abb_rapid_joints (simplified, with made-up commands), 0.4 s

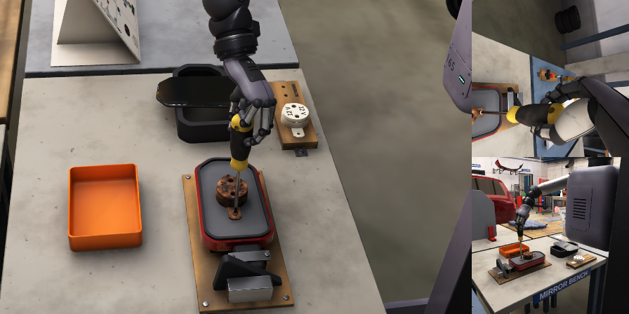R joints 113 37 60 101 145 48 85, 455 14 231, 27 18 -95, -56 83 0, 26, tips 12 17 104, 21 55 105, 5 56 105, -8 36 46. Torso joints 809. Base. Camera 665 871 969, -17 -73 -67, -98 18 6
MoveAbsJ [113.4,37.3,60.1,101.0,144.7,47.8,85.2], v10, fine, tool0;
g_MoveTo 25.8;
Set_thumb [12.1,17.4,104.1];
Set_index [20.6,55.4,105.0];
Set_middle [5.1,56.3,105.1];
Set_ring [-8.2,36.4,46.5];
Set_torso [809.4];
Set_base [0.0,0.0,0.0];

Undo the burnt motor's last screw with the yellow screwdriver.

MoveAbsJ [102.0,19.5,69.4,71.2,144.8,92.9,39.4], v300, fine, tool0;
g_MoveTo 10.8;
Set_thumb [16.1,44.4,95.1];
Set_index [17.9,42.8,100.8];
Set_middle [4.9,43.7,99.7];
Set_ring [-8.2,36.5,46.4];
